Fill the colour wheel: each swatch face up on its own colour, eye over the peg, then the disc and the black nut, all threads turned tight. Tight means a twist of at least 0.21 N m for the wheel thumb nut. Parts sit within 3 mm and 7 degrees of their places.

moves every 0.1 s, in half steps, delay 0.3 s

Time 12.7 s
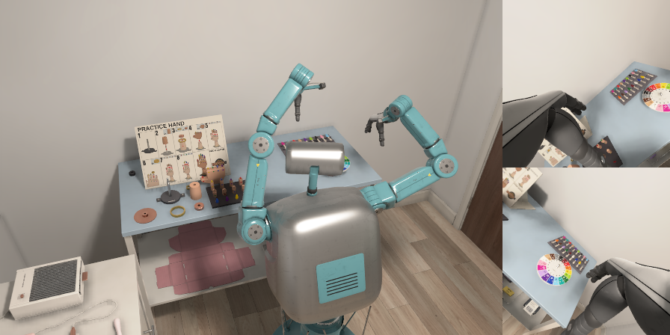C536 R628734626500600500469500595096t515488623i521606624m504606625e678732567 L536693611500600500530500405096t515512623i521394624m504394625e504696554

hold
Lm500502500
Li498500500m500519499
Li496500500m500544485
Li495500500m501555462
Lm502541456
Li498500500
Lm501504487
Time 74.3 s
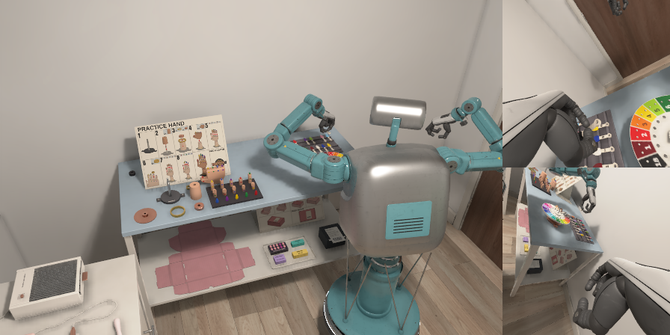C536 R718764672500600500419500559007t517531606i518563608m506543574e772759614 L589769693500600501423501436000t517465606i519446608m507456569e520750636

L496568482
L500546496500500500500
L501524498
hold
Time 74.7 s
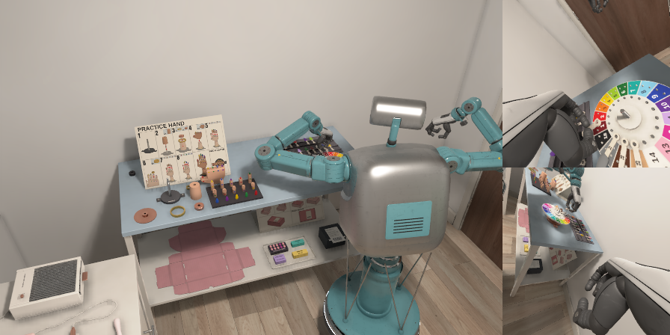C536 R718764671500600500419500559007t517531606i518563608m506543574e772759614 L584782677498600503424500435000t517465606i519446608m507456569e511755621

hold
hold
hold
hold
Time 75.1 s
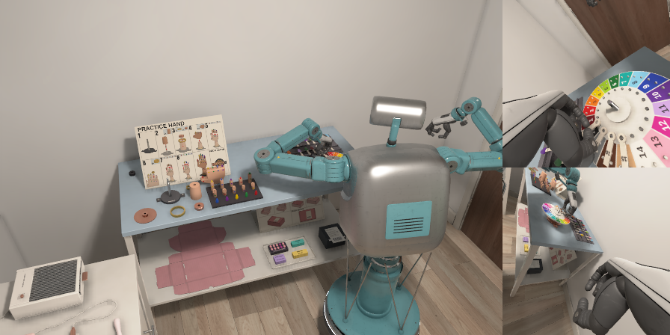C536 R718764671500600500419500559007t517531606i518563608m506543574e772759614 L584789676498600503424500435000t517465606i519446608m507456569e510758619

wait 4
L499504502
L496506503
L496506503
L499504502
L501506503
L501510503
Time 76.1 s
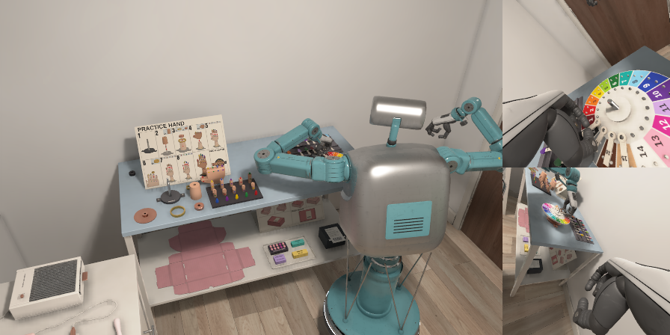C536 R718764671500600500419500559007t517531606i518563608m506543574e772759614 L584789676498600503424500435000t517465606i519446608m507456569e510758619

L500510500
L500508500
L500506500
hold
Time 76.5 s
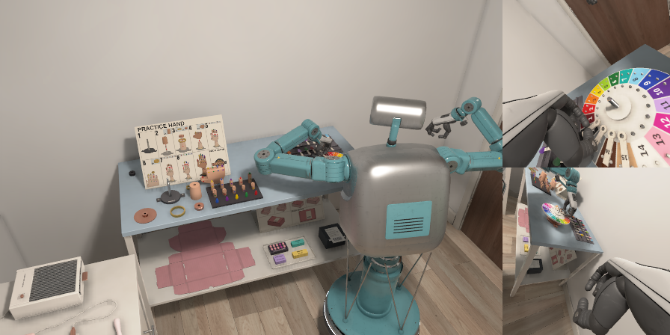C536 R718764671500600500419500559007t517531606i518563608m506543574e772759614 L584791677498600503424500435000t517465606i519446608m507456569e510759619

L500502500
hold
Lt501499500
L500500500t500499500i500501500
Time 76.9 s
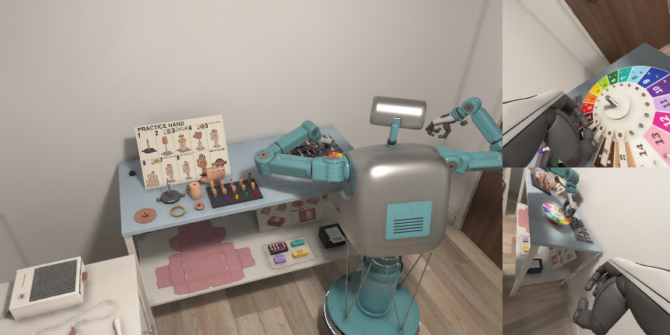C536 R718764671500600500419500559007t517531606i518563608m506543574e772759614 L584792677498600503424500435000t517465606i519446608m507456569e510759618

Lt500501500i500499500
L500498500i500498500
Lt500503500i500497500
L500496500t500505501i499493500m500500501
L500496500t500505500i499492500m500500502
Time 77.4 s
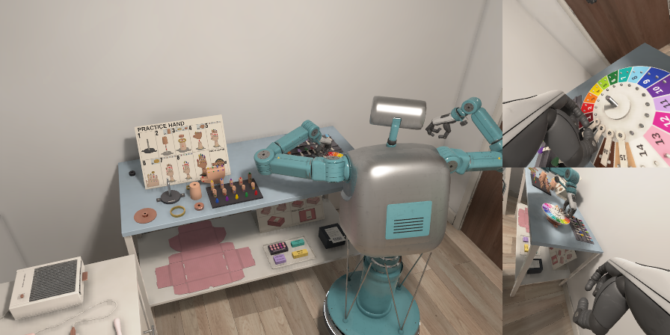C536 R718764671500600500419500559007t517531606i518563608m506543574e772759614 L584792677498600503424500435000t517465606i519447608m507456569e510759618

L500496500t500502500m500501503
L500494500t500499500m500500504
L499484502
L499470502500502500500m500499502
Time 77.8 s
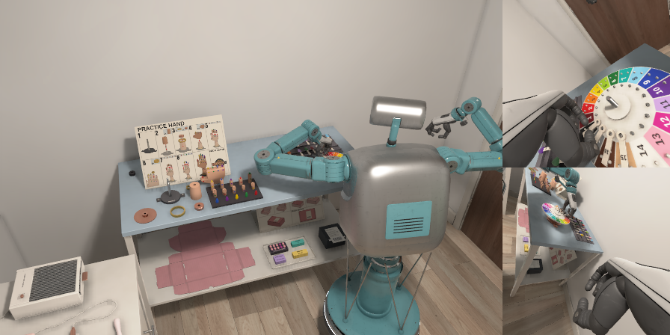C536 R718764671500600500419500559007t517531606i518563608m506543574e772759614 L584791677498600503424500435006t517470607i518440608m507457569e510759619

L498442504498508499500
L493416510498518499500e508468524
L476408528496536498500m500500501e516466535
L463414546495546497500
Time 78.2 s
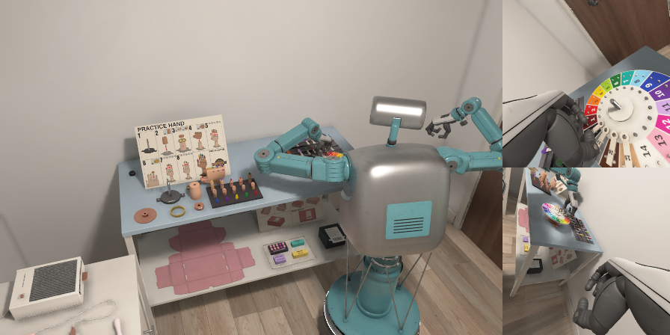C536 R718764671500600500419500559007t517531606i518563608m506543574e772759614 L584788677498600503423500436007t517469607i518437608m507457573e510758619

L464436544496540498500
L473462531498526499500
L486482515500512500500
hold
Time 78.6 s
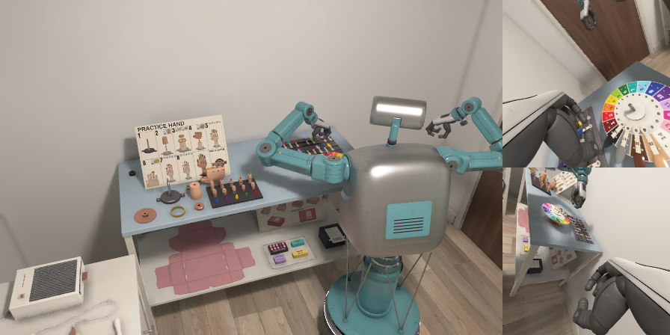C536 R718764671500600500419500559007t517531606i518563608m506543574e772759614 L580769682500600501411500455007t517469607i518437608m507456574e513752626

hold
hold
L502514514
L502530530499500502500
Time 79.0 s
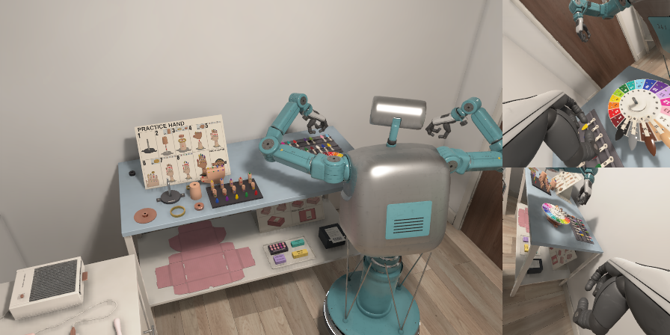C536 R718764671500600500419500559007t517531606i518563608m506543574e772759614 L576764686500600500406500466007t517469607i518437608m507456574e516750631

L501556550
L504576563
L504590563
L503596555502502501500
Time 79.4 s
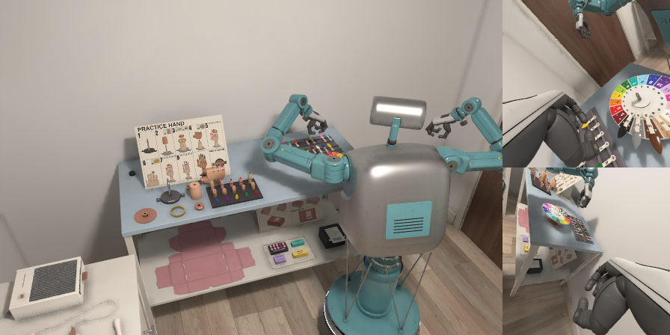C536 R718764671500600500419500559007t517531606i518563608m506543574e772759614 L576768691500600500406500466007t517469607i518437608m507456574e517751632

L501592537502502501500e513532509
L500580518
L499554506
L500532500
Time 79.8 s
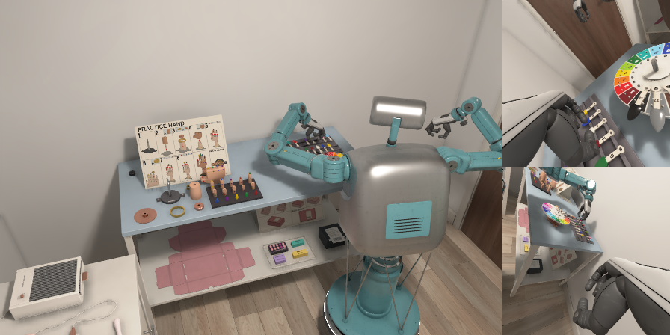C536 R718764671500600500419500559007t517531606i518563608m506543574e772759614 L577788703500600499406499467007t517469607i518437608m507456574e522759638

L500514500
hold
hold
hold
